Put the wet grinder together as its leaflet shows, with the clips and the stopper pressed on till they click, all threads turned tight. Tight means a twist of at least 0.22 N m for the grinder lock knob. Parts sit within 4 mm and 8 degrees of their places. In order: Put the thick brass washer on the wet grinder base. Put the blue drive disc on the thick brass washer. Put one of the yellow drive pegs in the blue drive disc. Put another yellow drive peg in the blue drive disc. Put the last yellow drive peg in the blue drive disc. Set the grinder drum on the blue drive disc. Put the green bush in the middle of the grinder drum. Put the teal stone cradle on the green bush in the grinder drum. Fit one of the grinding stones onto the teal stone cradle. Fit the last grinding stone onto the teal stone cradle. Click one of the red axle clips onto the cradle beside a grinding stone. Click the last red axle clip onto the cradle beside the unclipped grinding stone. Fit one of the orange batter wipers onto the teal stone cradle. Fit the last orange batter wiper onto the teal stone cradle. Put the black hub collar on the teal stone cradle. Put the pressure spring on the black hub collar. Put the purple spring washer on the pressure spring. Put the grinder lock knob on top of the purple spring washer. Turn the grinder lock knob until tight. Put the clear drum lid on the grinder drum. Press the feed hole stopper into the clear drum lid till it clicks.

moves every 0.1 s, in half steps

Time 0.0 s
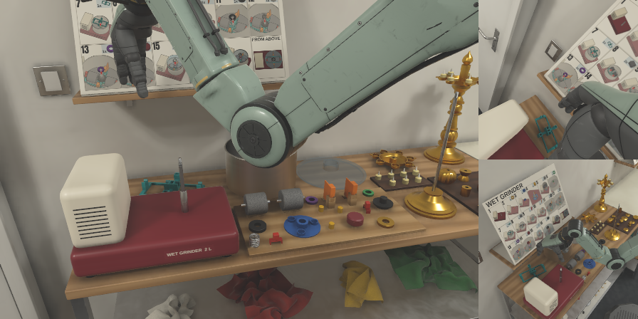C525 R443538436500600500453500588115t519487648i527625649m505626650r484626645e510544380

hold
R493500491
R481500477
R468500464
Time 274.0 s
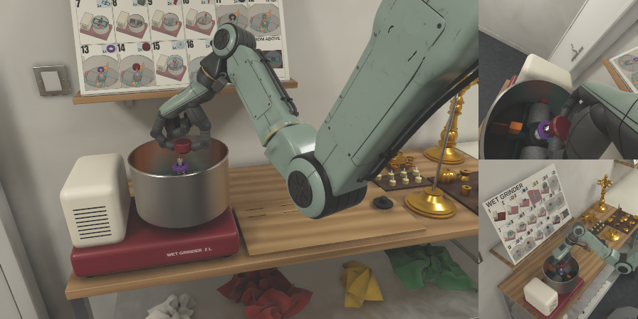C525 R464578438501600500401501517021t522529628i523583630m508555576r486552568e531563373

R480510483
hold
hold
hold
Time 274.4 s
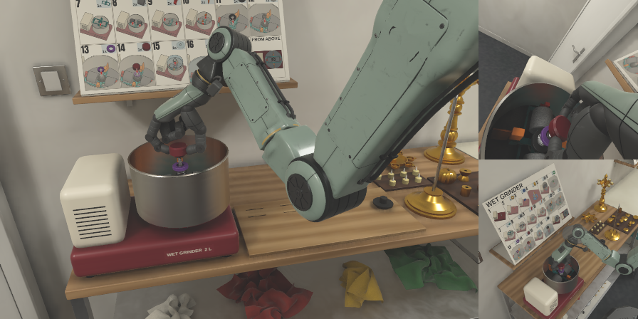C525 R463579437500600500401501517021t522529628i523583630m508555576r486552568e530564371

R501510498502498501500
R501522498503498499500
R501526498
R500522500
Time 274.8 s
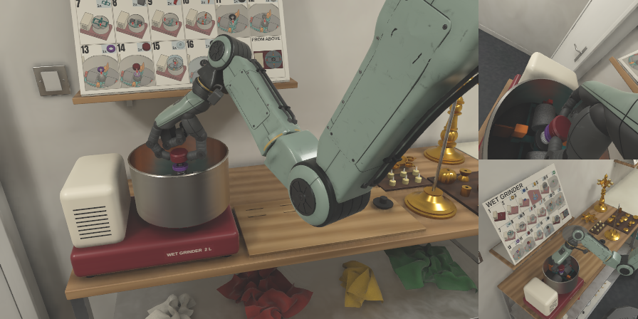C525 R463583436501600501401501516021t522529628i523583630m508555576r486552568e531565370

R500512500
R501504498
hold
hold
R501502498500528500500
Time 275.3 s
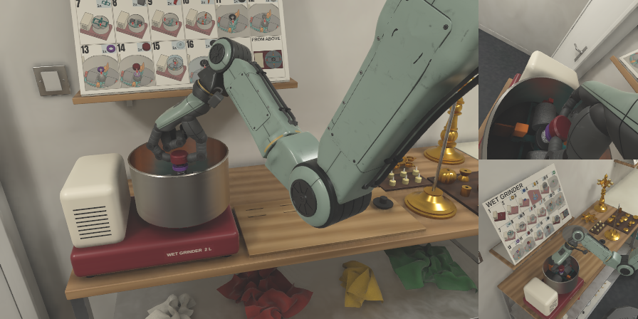C525 R463584437500600501401500516021t522529628i523583630m508555576r486552568e531565369

R501502498500556500500
R502502497501568498500
R501502498501574498500
R501502498500576500500
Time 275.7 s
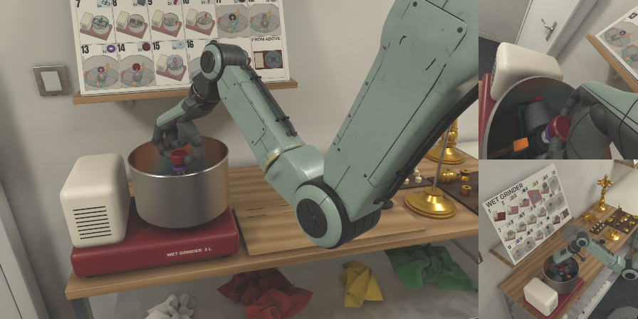C525 R463584437501600500420501560021t522529628i523584630m508555576r486552568e532568361

R501502498500576500500
R501502498501576498500
R499502497501576498500
R499502497501578498500
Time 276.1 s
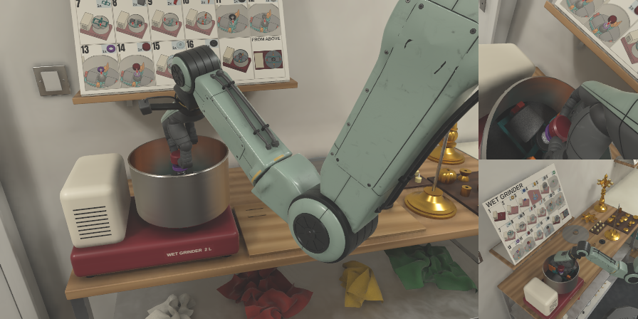C525 R463584436501600499466501594021t522529628i523584630m508555576r486552568e529569356

R501502498501578498500
R501502498500578500500
R499502497500576500500
R499502497499552497500
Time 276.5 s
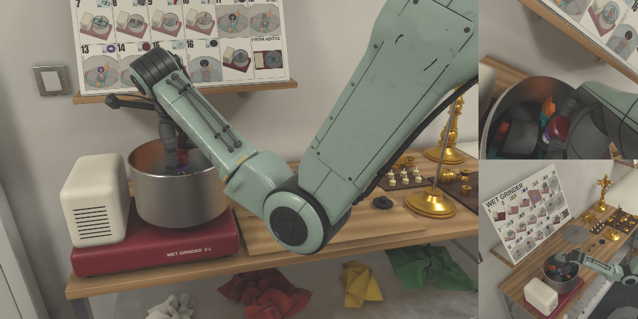C525 R463584436500600499525501597021t522529628i523584630m508555576r486552568e519566358

R501502498499520497500
hold
hold
R501500498
Rt500506498i501493498
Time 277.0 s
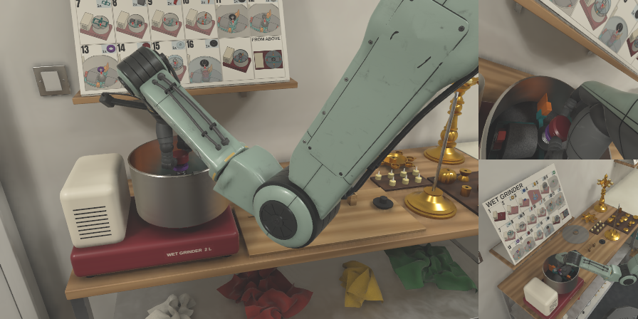C525 R463584436501600499533501594021t523529628i523584630m508555576r486552568e517564359

R499498497t500502500i500497500
Rt500499500i500500501
R501500498i500500499
Rt500499499i500500499
Rt500499499i500500499
R500500500t500496500i500502500
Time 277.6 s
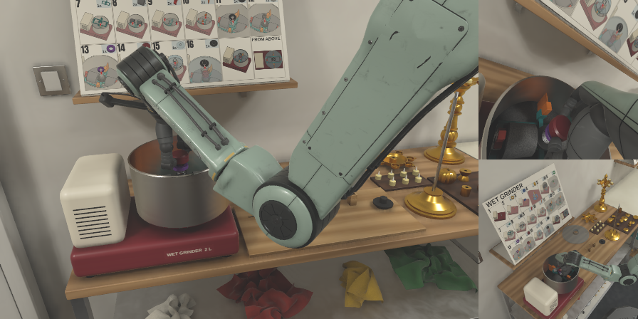C525 R463584436501600499533501594024t523527628i523586630m508555576r486552568e517564359

Rt500495500i500504500
Rt500497500
Ri499502500m500499503r500499503
R500496500m500499507r501497507
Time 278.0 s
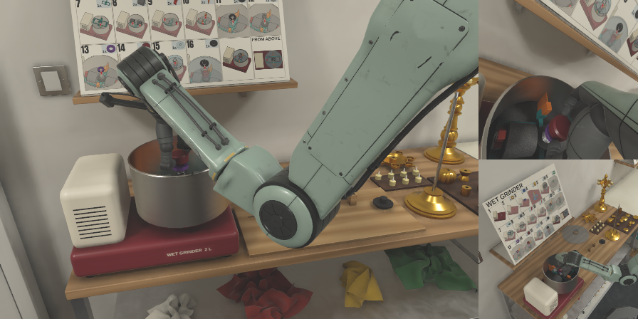C525 R463584436501600499533501594030t522523628i523590630m508554576r486552569e517564359

R500474500t499500501m500500507r501497508
R500452500m500500507r500498507
R505454496502494501500m500499506r500500505
R510464492503488499500m500499505r500500503
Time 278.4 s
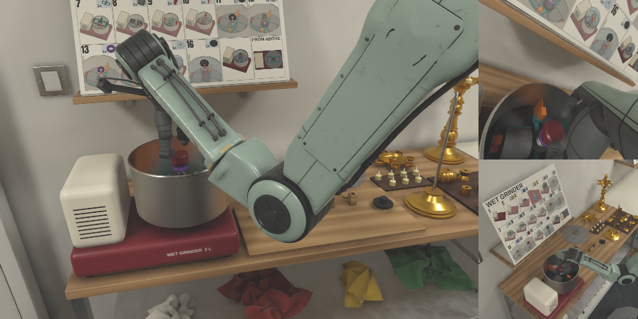C525 R463576436500600500531500595029t522523629i522590630m508553586r486548578e516563360

R516472484505480499500m500499503
R521476477509472501500m500500502
R520482479506474501500
R515488486504482500500
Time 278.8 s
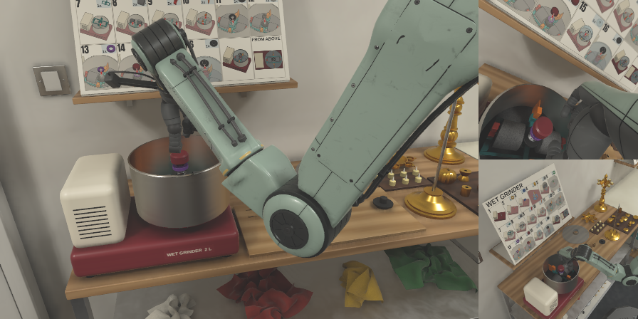C525 R467571432500600505514495599029t521523629i522590630m508553589r487548579e521567356

R509494493503490499500
hold
hold
hold
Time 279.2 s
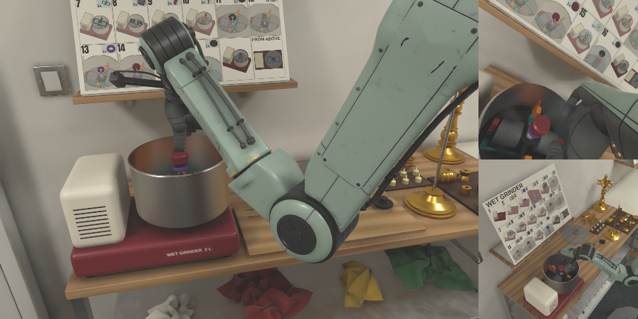C525 R468570431500600506509494599029t521523629i522590630m508553590r487548579e523568355

Rt501500500i500501501
Rt515508503i499510505m500500506r500500502
Rt544530501i501539508m498513538r500499519
Rt557554487i505559500m496564560r496530556
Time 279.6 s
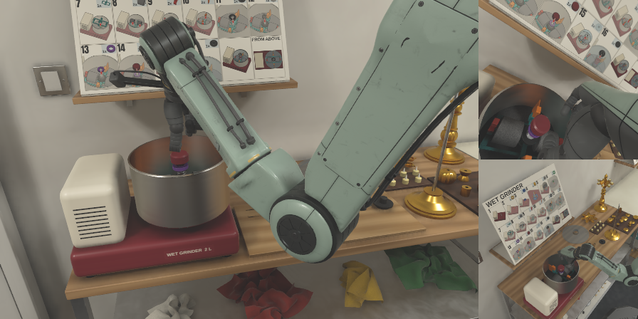C525 R468570431500600506509494599027t541532633i521605637m508553603r487547585e523568355

Rt544571469i511564482m498616533r492591555
Rt507572459i510538482m500614490r492616519
Rt487550468i508518487r495592478
Rt489522483i503505495m501513490r499531484
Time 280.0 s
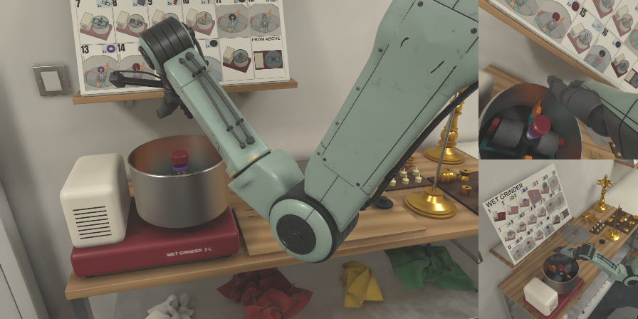C525 R468570431500600506509494599037t580617591i533668620m505678628r478660629e523568355

Rt497500501i497490510m500489508r500506495
Rt497481513i489455530m499444525r501471518
Rt485465518i489416533m500395501r504419514
Rt470453510i494411518m502397461r508390474
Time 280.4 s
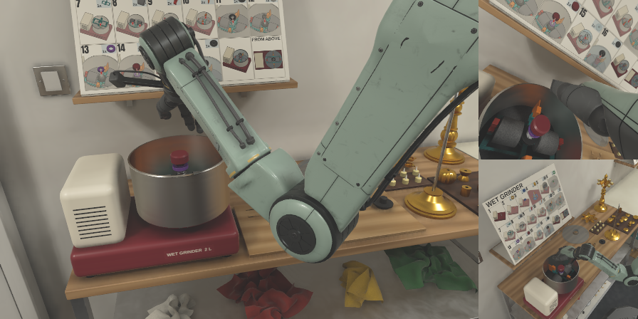C525 R468570431500600506509494599000t569604602i523624649m505616650r479629643e523568355

Rt460450497i500435501m503436445r508418443
Rt472467492r504467445
Rt483482493i501490497
Rt492497495i501496499m500499493r500500491
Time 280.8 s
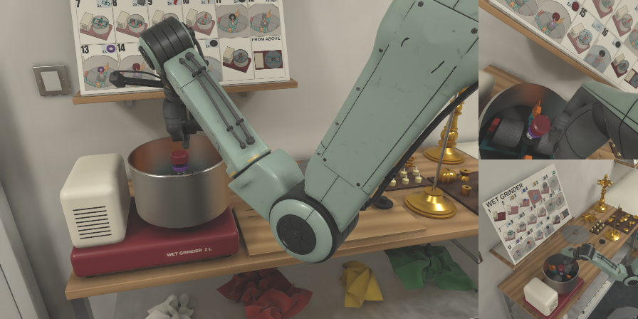C525 R468570431500600506509494599000t531554601i523561650m508552595r486548583e523568355

R500500500502498501500t498499498i500496499m500500494
R502494504503492502500t498500498
R507488509503482502500
R509484512506474501500t499500498
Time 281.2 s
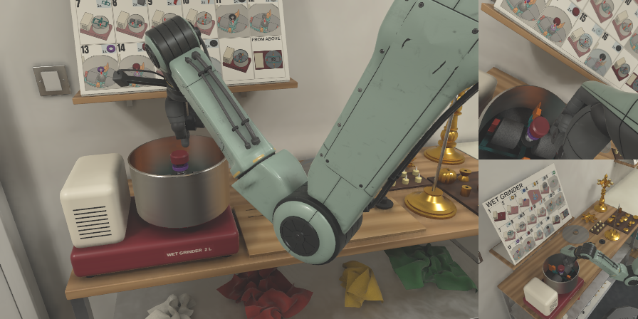C525 R469569432498600508502492600000t528553598i523558649m508552590r487548580e525568354

R507484516510468503500
R504486516509466505500t500500499
R502488515509466505500
R501490514509466505500
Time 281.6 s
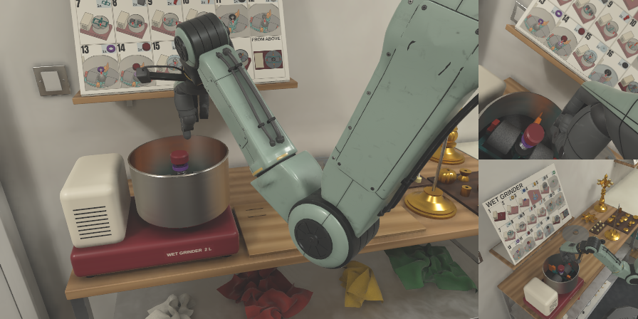C525 R469565436493599513477485596000t528553597i523558649m508552590r487548580e530570354

R500492516508466507500
R500496516508466507500
R498498515508466510500
R498500515508466510500
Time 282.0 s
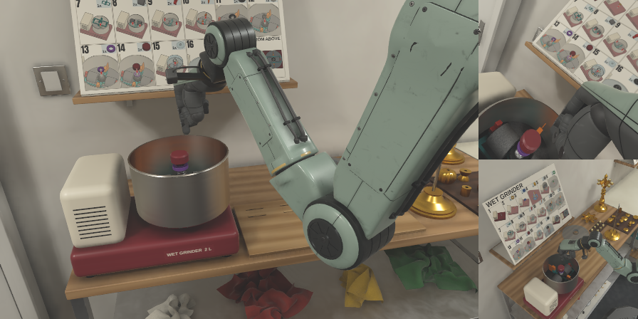C525 R468564439484597516453478586000t528553597i523558649m508552590r487548580e535571354

R501508514507466509500
R501520514505466508500
R502530515504468509500
R503544514504470509500
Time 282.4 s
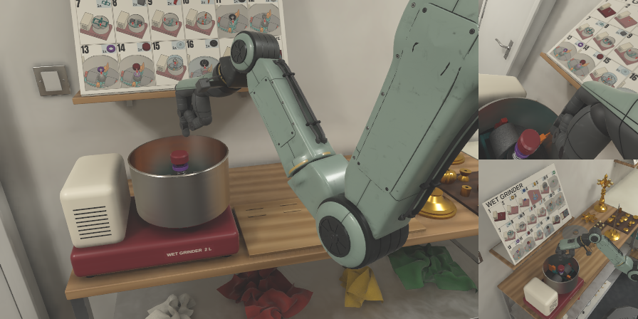C525 R468568443474595515434471570000t528553597i523558649m508552590r487548580e540571355

R506556510504474509500
R504554505501484505500
R503546502
R500528500
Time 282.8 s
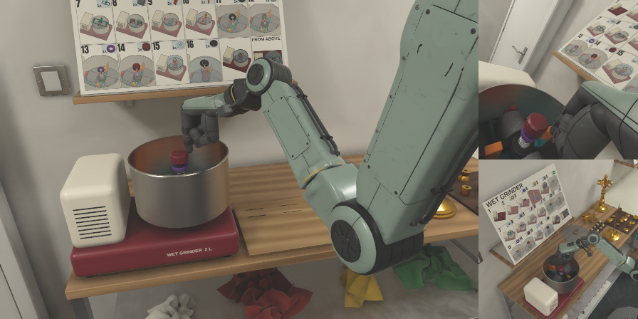C525 R469579444468594512427468560000t528553597i523558649m508552590r487548580e544572352

hold
hold
hold
R497500493
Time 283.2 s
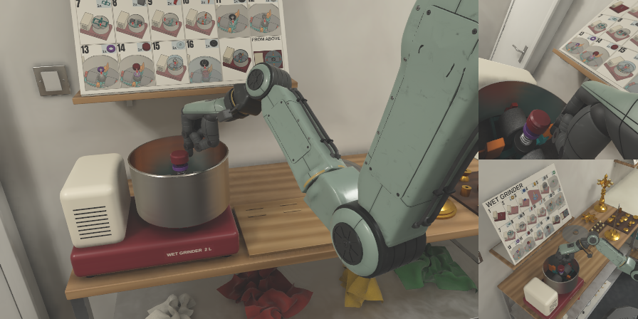C525 R469580444469594512427468561000t528553597i523558649m508552590r487548580e544573351

R493500484
R504500470
R516500458
R506500450
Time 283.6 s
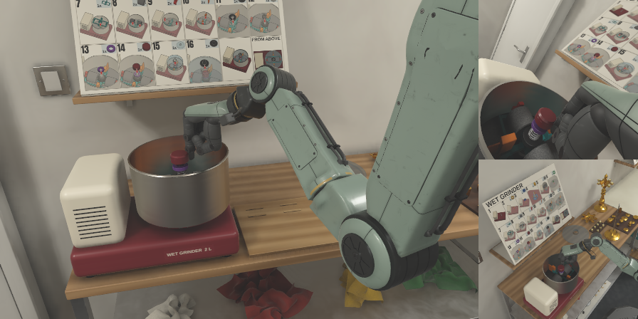C525 R471580438469594513428468561000t528553597i523559649m508552590r487548580e546574346

R485498447i501496499
R462500454
R450502475500498500500
R454502503i499503501
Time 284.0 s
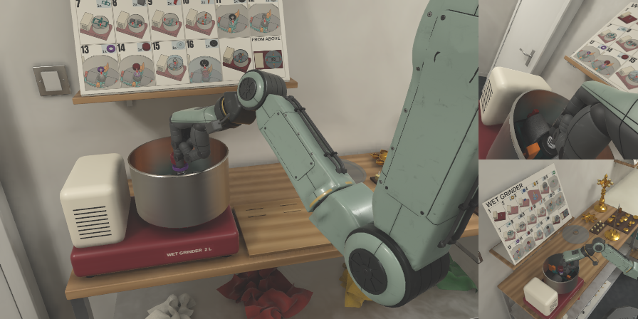C525 R463580430469594513427468560000t527552597i524554648m508552590r487548580e547574342

R460500525i499504501
R474500540i499505502
R490500552
R514498555i499505502
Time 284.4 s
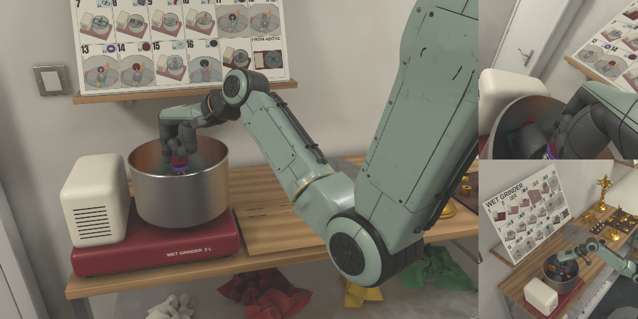C525 R458580437469594512427468560000t528552597i523560650m508552590r487548580e542573349

R537498548
R550498525
R551498500i500499500
R538498476
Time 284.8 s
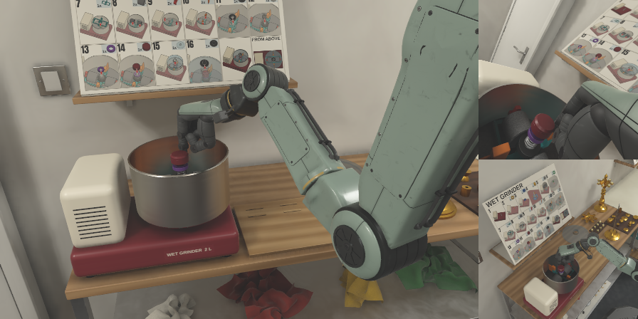C525 R468580442468594513427467560000t528553596i522565651m508552590r487548580e544573350

R525500462i500497499
R507500453i501494498
R485500447i501493498
R462500451i500496499
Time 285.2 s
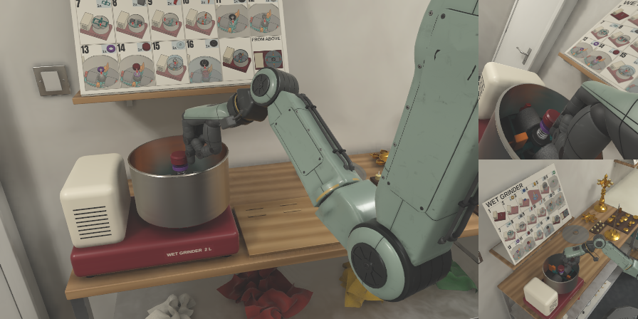C525 R469580433468594513427467561000t527552597i524555648m508552589r487548580e547574343

R449502472i500499500
R449502500i500501500
R460500525i499503501
R478500541i500501500
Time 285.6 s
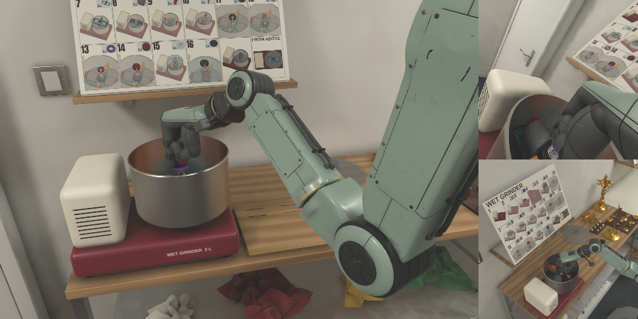C525 R459581433469594512427468560000t527552597i524554648m508552590r487548580e544574345

R493498547
R516498551i499502501
R538498549i499502501
R555498528i499500500
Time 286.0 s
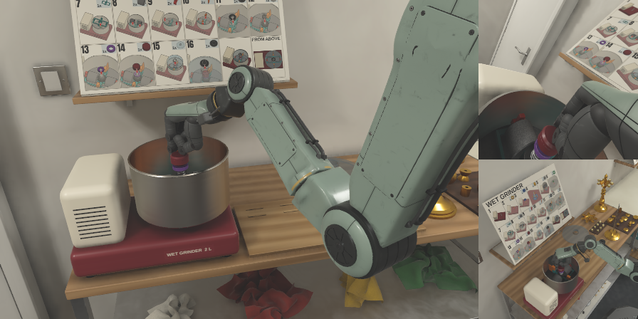C525 R461581442469594512427468560000t528553597i522562650m508552590r487548580e542572351

R557498502i500496499
R542498476i500496499
R526500460i501494498
R505500452i501494498
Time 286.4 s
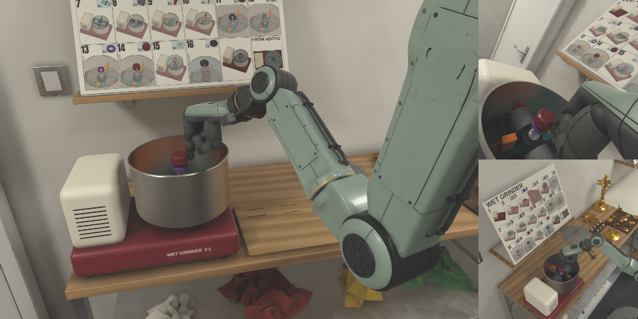C525 R471580438469594513428467561000t528553596i523558649m508552589r487548580e546574347

R484500449i501495498
R464502455
R454502475
R456502499i499504502
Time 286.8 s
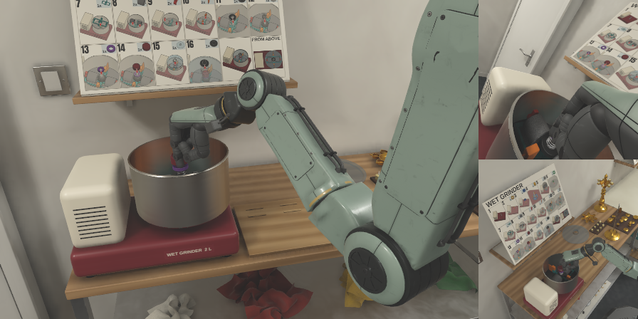C525 R463580430469594513427468560000t528553596i524553647m508552590r487548580e546574342

R462500521
R476498539i499505502
R491498550
R515500553i499505502
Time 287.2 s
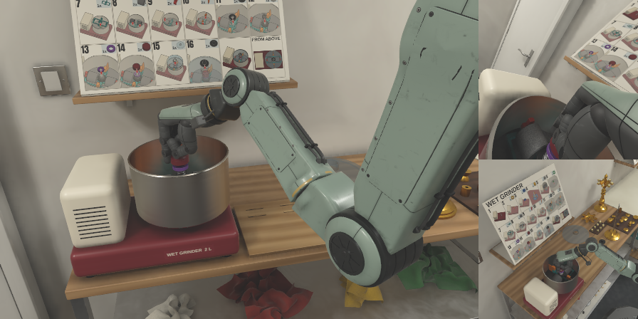C525 R457580437468594512427468560000t527552597i523558649m508552590r487548580e542573349

R538500546
R553498525
R551498505i500498499
R529498494i501494498
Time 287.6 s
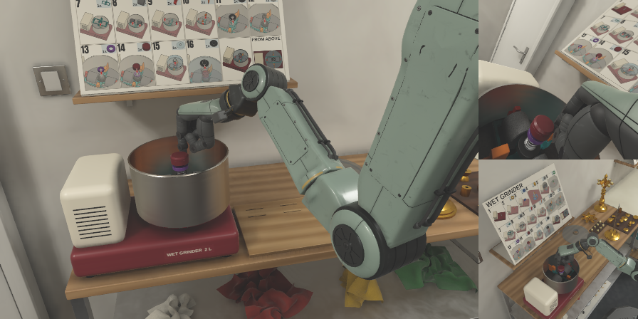C525 R467580443468594512427467560000t528553596i522563650m508552589r487548580e543573351

Ri501493498
Ri501490497
Ri501491497
R502500492i501493498
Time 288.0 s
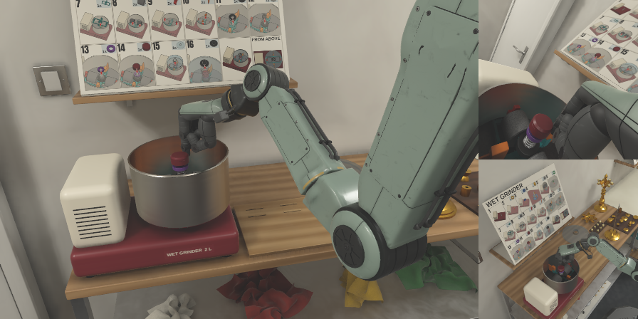C525 R467580443468594513427467560000t528553596i523558649m508552590r487548580e544573350

R512500477
R519500465
R511500455
R494500452
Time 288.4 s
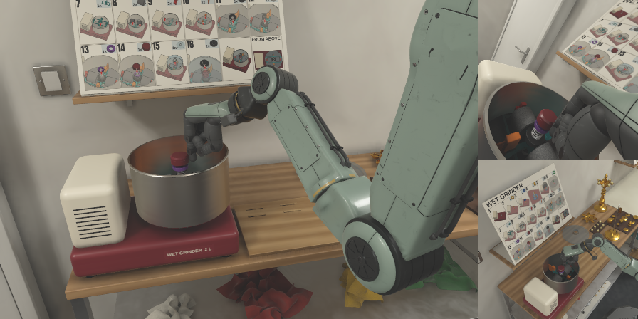C525 R471580436468594513427467560000t528553597i524553647m508552589r487548580e546574345

R475502457
R464502471
R461502488
R462500505i499503501
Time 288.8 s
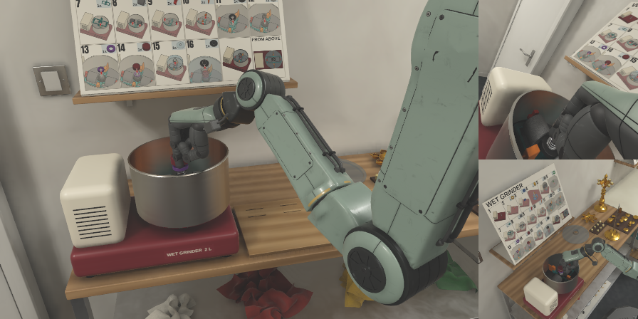C525 R463580430469594512427468560000t527552597i524552647m508552589r487548580e546574342

R466498522
R474498536i499505502
R489500545i499507503
R509500552i498507503
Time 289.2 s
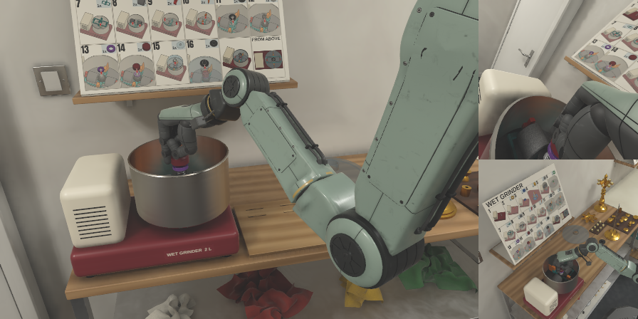C525 R457580437468594512427468560000t528553597i523558649m508552589r487548580e542573348

R531498546i499505501
R543500530
R545498511i499501500
R541498494i500498500
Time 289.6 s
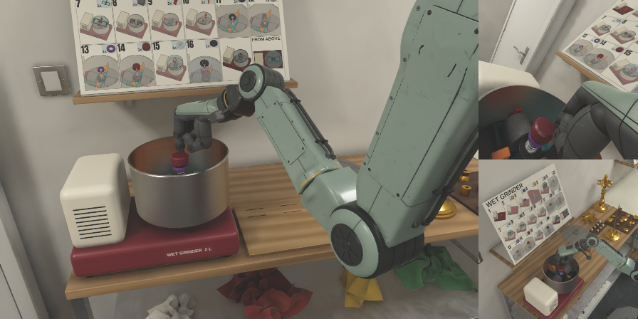C525 R466580442468594512427467560000t528553596i522565651m508552589r487548580e543573351

R534500494
R527498502
R518478506i500496498
R505462503501498498500i501495498
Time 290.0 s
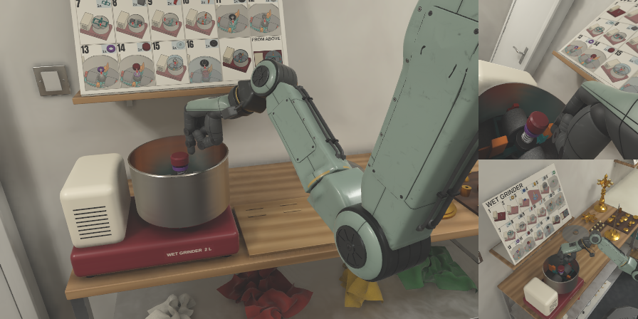C525 R471577442468594513427467560000t528553596i523561650m508552589r487548580e545573350

R497466501499490497500
R492478498497480493500i500499500
R492486498496472491500i500499500
R490490497496468491500
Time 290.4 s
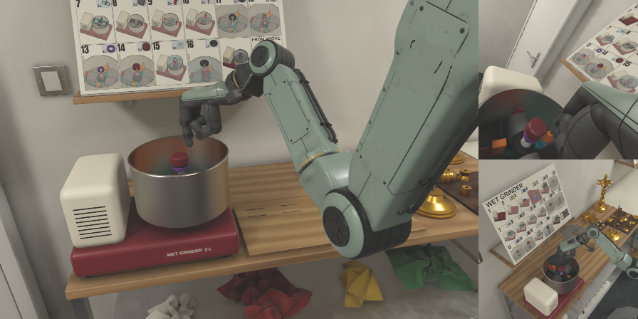C525 R470573441472596506416472547000t528553596i523558649m508552589r487548580e542571358

R490488497497466489500i500499500
R491488495499466490500i500499500
R490488494499466490500i500499500
R490488494499466490500i500499500
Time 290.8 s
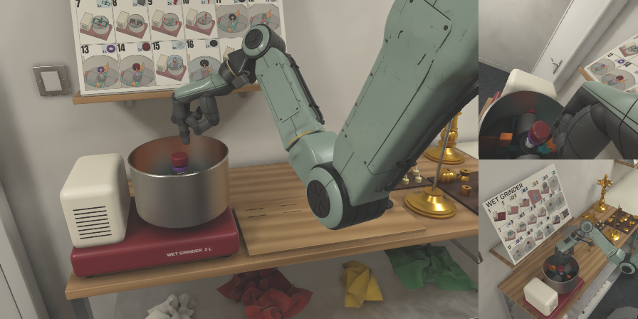C525 R468570440479598499405480524000t528553596i523557649m508552589r487548580e538566369

R491490495501474491500
R495494497500482493500
R497496498499490497500i500501500
hold
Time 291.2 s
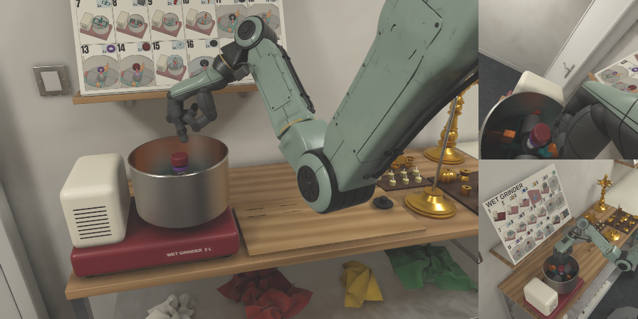C525 R467569439483598497402483512000t528553596i523557649m508552589r487548580e535563375

hold
Ri500499500
Ri500500501
Rt499501509i499510503m500500505
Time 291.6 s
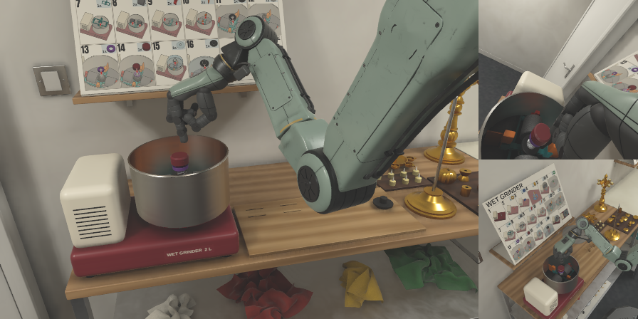C525 R467569439483598497402483512000t528553597i523558649m508552590r487548580e535563375

Rt497491534i499529505m499506526
Rt494462550i502551503m499533551
Rt494440539i507553498m500563551
Rt496448517i506535497m502559530
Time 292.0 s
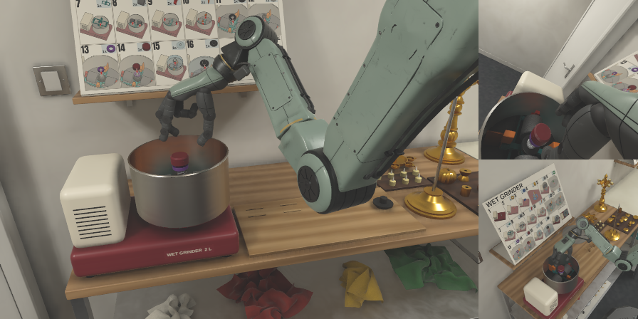C525 R467569439483598497402483512078t521507649i527611653m507598648r487548580e535563375

Rt498469501i506520496m502541508
Rt499487498i503510497m501518500
hold
hold
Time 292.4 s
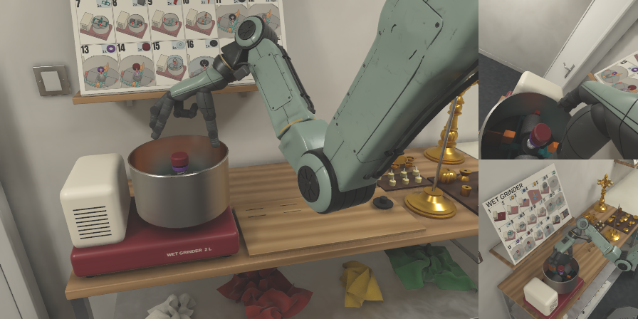C525 R467569439483598497402483512115t520487648i530622650m508626650r487548580e535563375

R497508521499492497500t500505501i500499500m500498500
R493514543501486494500t500509501i500496500m500494500
R485514545504482493500t500511501i500494499m500491500
R478512536506478494500t500511500i501494498m500490500
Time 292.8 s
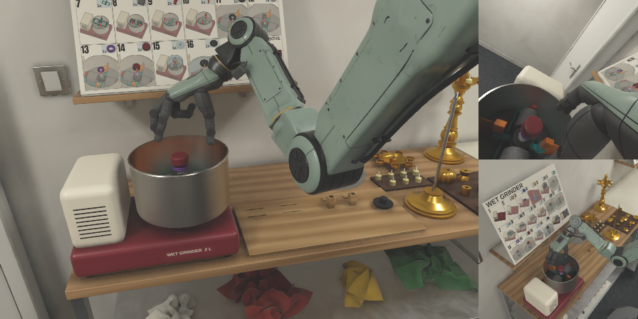C525 R465572447487599497401487500099t520498649i530614652m508618650r487548580e532559382

R474506520508476498500t500511500m500490500
R472500504510478499500t500511500i500495499m500489500
R469498493510478499500t500511500i500493500m500489500
R470498487509478501500t500511500i500491500m500489500
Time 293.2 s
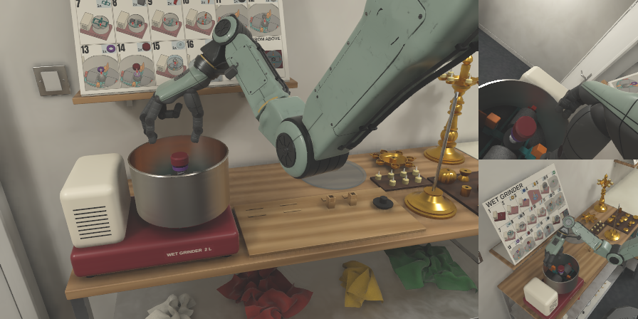C525 R458572448488599501402489481074t520511649i531606650m508604650r487548580e527554387

R475498483507478500500t500510500i500490500m500489500
R486500477505478499500t500509500i500489500m500489500
R501504471501478494500t500507500i500489500m500494500
R519508465500480488500t500501500i500495500m500495500
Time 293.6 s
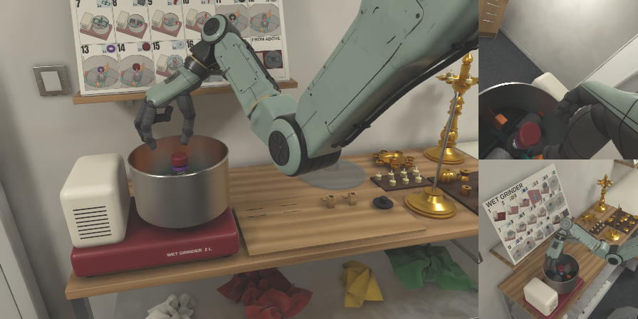C525 R457573443492600502407493465052t520522649i531593650m508593650r487548580e524553387

R530514462497484486500t500502500i500495500m500496500
R533522464495486485500t500505499m500496499r500500499
R522532478496492491500t500499500i500499500m500499500r500501500
R510536492498496496500t500502500i500499500m500499500
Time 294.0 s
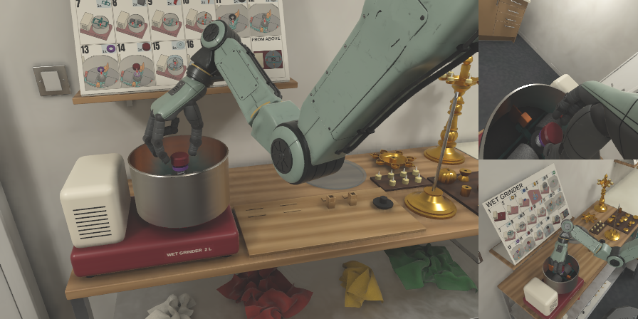C525 R463579436499600500410499457047t520523648i531590650m508589649r487549579e525555385

R504522498t500499500m500500501r500500501
R500506500
hold
Rt500503500i500497500m500496500
Rt500504500i500496500m500494499
